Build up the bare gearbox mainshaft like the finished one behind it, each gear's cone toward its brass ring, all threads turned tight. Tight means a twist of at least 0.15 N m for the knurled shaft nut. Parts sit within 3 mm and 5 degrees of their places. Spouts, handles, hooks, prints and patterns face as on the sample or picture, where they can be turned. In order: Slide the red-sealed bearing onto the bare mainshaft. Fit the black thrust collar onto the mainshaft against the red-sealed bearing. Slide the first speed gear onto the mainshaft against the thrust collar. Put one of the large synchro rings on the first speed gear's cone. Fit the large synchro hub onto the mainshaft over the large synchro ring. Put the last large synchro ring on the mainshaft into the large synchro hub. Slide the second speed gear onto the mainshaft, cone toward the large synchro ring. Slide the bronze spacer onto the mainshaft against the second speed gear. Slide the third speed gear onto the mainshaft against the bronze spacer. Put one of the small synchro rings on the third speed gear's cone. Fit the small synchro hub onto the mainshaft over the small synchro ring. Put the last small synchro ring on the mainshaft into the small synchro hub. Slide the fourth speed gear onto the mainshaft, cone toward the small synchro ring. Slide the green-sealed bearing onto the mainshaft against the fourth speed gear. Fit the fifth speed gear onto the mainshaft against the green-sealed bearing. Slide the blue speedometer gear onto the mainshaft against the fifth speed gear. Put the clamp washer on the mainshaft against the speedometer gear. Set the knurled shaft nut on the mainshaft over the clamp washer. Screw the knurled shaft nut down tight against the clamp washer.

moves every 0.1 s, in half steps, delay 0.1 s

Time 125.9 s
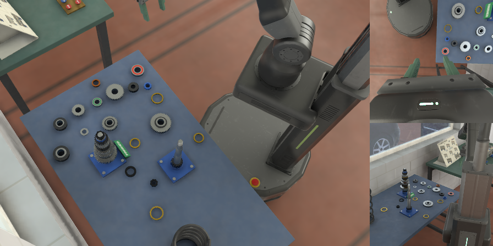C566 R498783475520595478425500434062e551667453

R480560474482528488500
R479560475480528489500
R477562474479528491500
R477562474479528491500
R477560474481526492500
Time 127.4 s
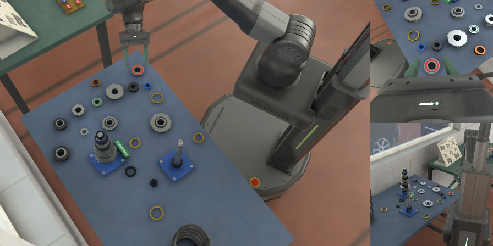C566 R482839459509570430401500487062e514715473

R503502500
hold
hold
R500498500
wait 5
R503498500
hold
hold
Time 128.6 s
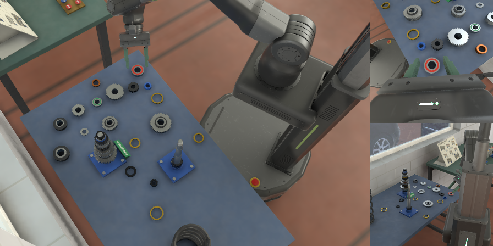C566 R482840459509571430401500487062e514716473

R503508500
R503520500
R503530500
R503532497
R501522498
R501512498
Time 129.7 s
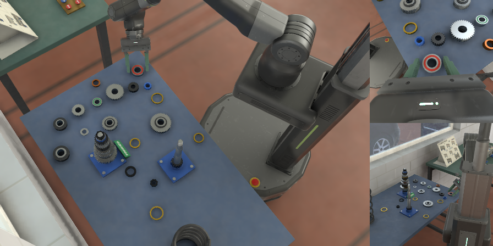C566 R483848459509571430401500487062e512723474

hold
hold
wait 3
R501486498
R503470497
R503442493
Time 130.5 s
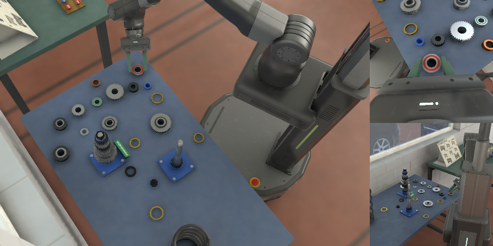C566 R483846458509571430401500487048e512722474

R508422483
R519418461
R526424439
R530434424
R534444420
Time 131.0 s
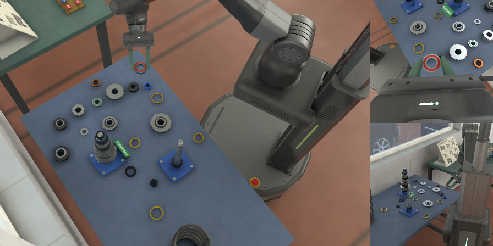C566 R487826448509571430401500487048e518704466

R535446418
R534446417
R534446417
R535448418
R535448418
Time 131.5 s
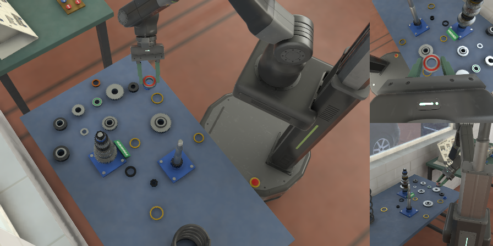C566 R497811422509571430401500487048e529684448

R535446418
R535446418
R535446418
R534446417
R535446418
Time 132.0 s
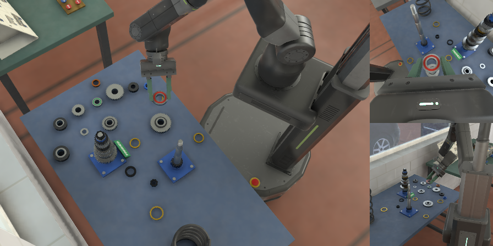C566 R506797399509571430401500487048e543671433

R535448418
R537452416
R538462412
R538474412
R534488420
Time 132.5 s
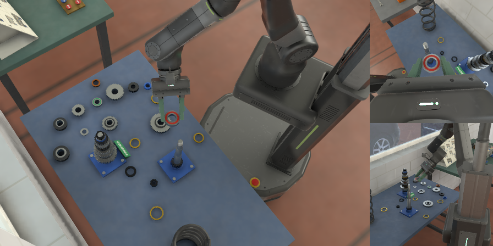C566 R515786377509571430401500487048e556664424

R528498433
R521502455500500500500
R513502474
R506500489
hold
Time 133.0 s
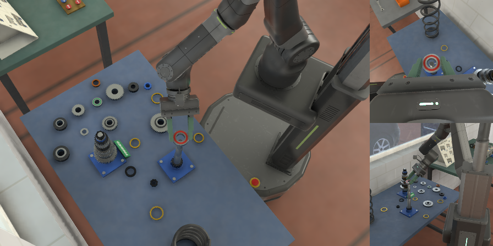C566 R521786363509571430401500487048e561663416

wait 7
R500498503
hold
hold
hold
R503510500
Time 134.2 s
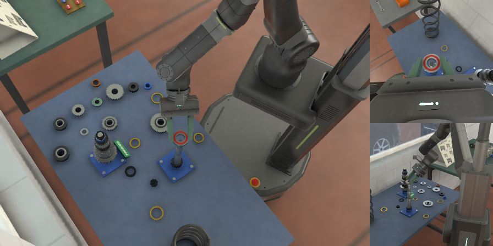C566 R521786363509571430401500487048e561663416

R504528498
R503550500
R502568501
R502578504
R502580504
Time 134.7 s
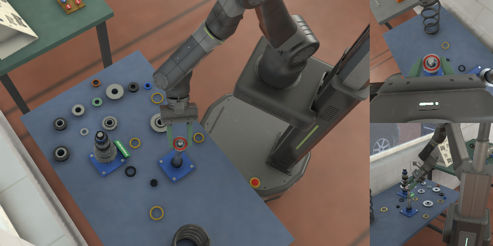C566 R521800362509571430401500487048e552669412

R500576503
R500568503
R502552501
R502536501
R502536501
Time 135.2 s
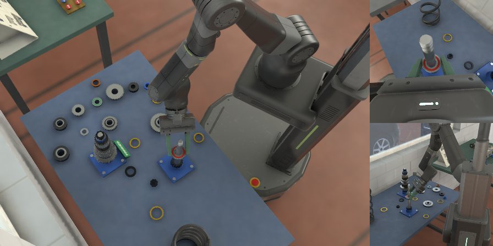C566 R521818362509571430401500487048e536683408

R503548500
R502556501
R502556501
R503544500
R503532500
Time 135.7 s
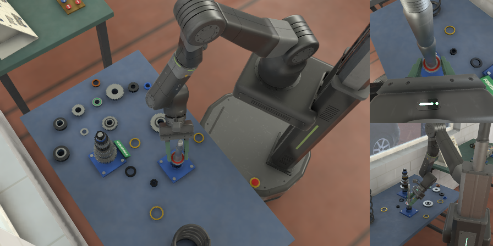C566 R521832362509571430401500487048e526695405

R501520498
R501520498
R501518498
R501518498
R503516500
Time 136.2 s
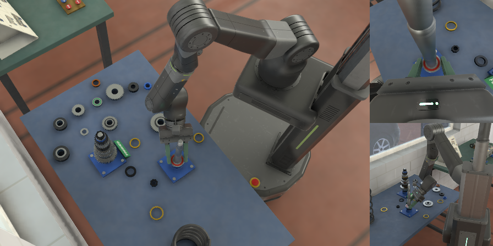C566 R521836362509571430401500487048e522701404

R503520500
R503522500
hold
hold
R503510500
R503502500502500501512
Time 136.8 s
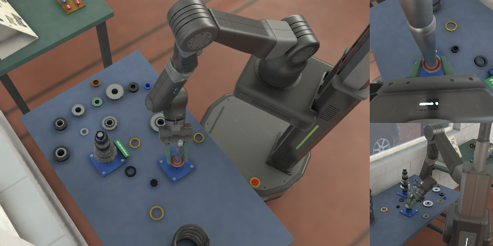C566 R521836362509570429401500487048e522701404

R503500497
hold
R503498500
R502494504
R499492514
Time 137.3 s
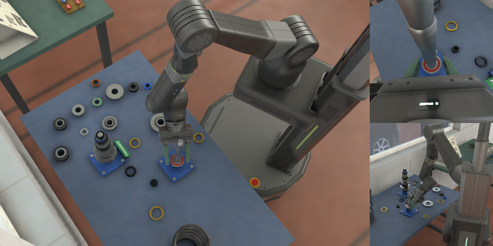C566 R521837362509570430401500487060e522701404

R497486526
R495476550
R494468567502498501500
R492466568504490501500
R489472555510480500490
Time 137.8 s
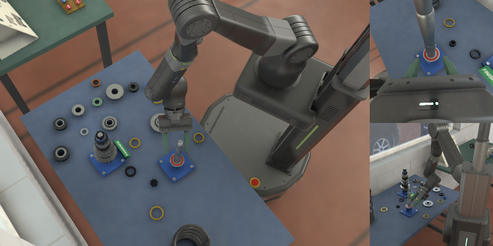C566 R520832372509571430401499487060e523696412

R490480535513472503500
R492488517515468504500
R493494505515466504500
R492496501513466506500
R491498498514466509500
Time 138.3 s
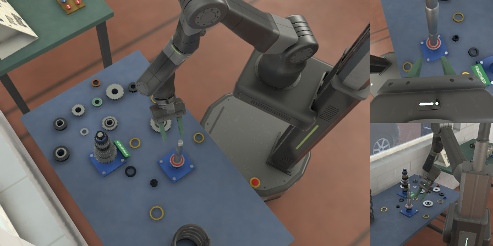C566 R517827381525579445409500459050e528690411

R494498495514466509500
R493498492512468507500
R492500494511468509500
R491500495510466510500
R489498494508466509500
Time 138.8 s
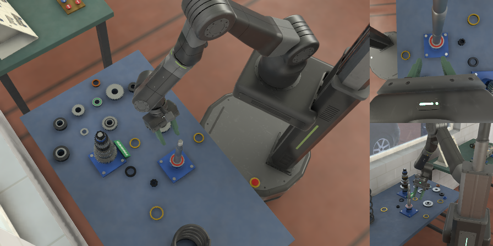C566 R514827380533586462425500434050e531689404

R491498492507466508500
R489498494507464508500
R491498495507464508500
R491498492505466509500
R489498491504466508500
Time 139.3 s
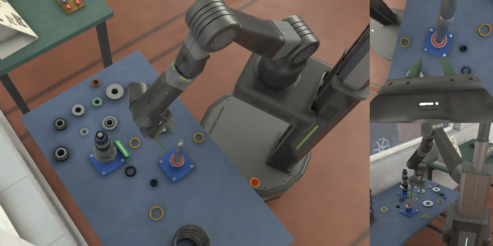C566 R511826378536591480451500413050e534690397

R488498493502464507500
R488498493502464507500
R489498491502464507500
R489498491501464506500
R488498493499464504500
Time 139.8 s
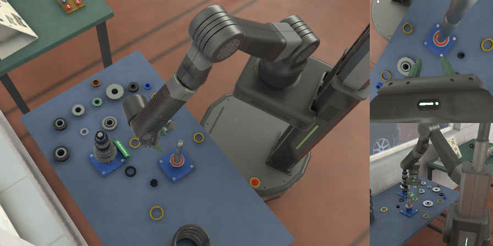C566 R507826375534594495483501401050e536692391

R488496493499464504500
R489496491500464503500
R489498491500464503500
R488498490499466502500
R488496493500466500500
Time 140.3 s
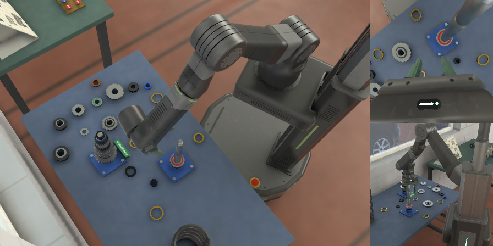C566 R504826373531595506519500402050e537694386

R488496493500464500500
R488496490500462500500
R488496490501464498500
R488498493501464498500
R488498493501464498500
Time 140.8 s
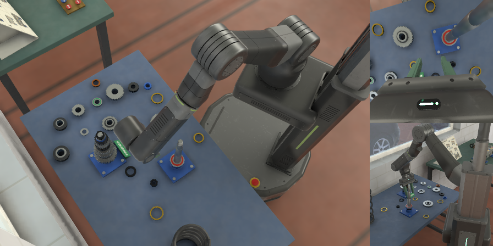C566 R500825370527595516551500414050e538697382

R488496490503464497500
R488496493503464497500
R488496493504464498500
R488496493505466497500
R486496491507466495500
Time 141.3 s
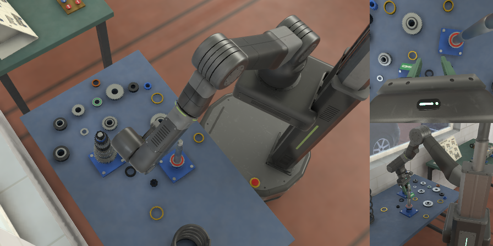C566 R496824367522594528578500437050e538700378

R485496493507464495500
R488496493508464496500
R488496493510466498500
R486496491510466498500
R485496493510466498500
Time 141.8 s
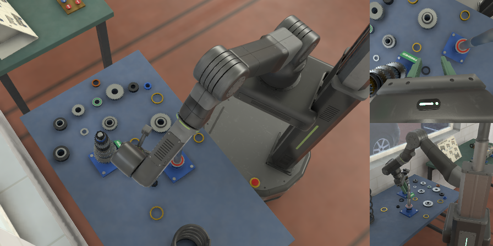C566 R492823365515590541594500466050e540705373

R487496494511466499500
R485494493513466500500
R485494493514466499500
R485496493514466499500
R485500493514468501500
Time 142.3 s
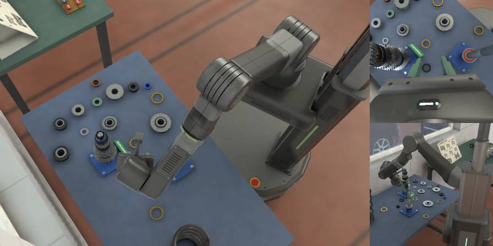C566 R487822363501584554600500499050e542708367

R485500493513470503500
R491500495509480502500
hold
R500498503
hold
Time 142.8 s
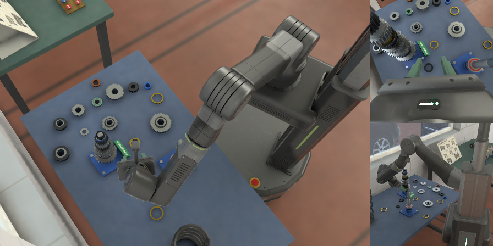C566 R484823361488579560598500520050e544711364

hold
hold
R493504497506486502500
R485512493512472504500
R485526490513468506500
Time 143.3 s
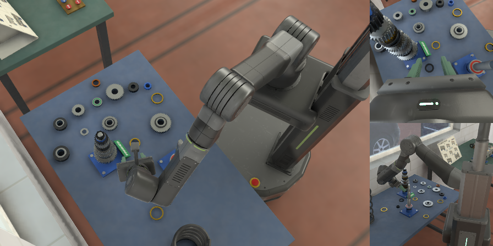C566 R483823360482577562596500527050e544712363

R486540491512470504500
R491556495509478505500
R494560498505488504500
R497548500
R500530500
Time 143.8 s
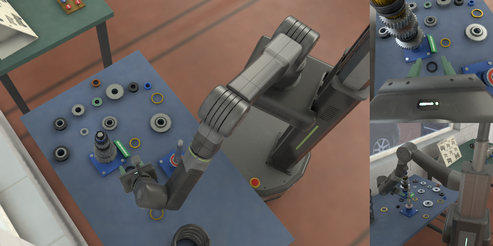C566 R480837359467570563589500546050e543723358

R502512501
R502502501
hold
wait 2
R500510500
R500524500
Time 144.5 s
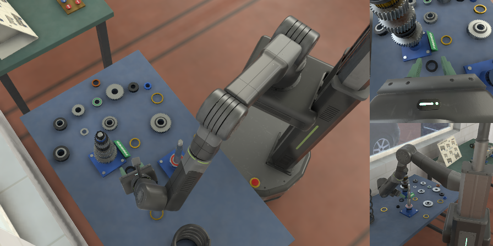C566 R480840358467571563589500546050e543727357

R499534502
R499534502
R499526502
R502514501
R502504501
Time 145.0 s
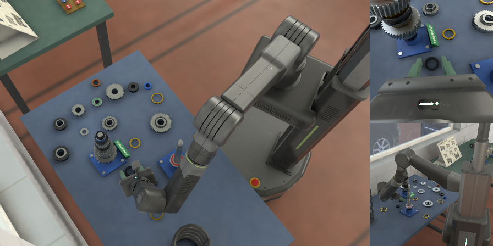C566 R480848358467570563589500546050e541734356

hold
R502498501500500500473
hold
hold
hold
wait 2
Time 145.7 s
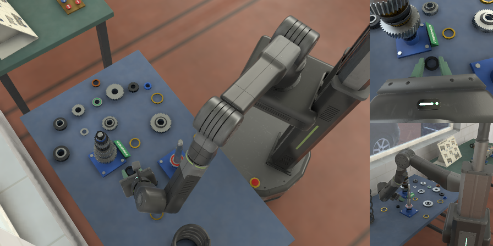C566 R480848358467570563589500546037e541734356

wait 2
R500486503
R502470501
R504448501497506497500
R506434502493516497500
R510438503490524497500
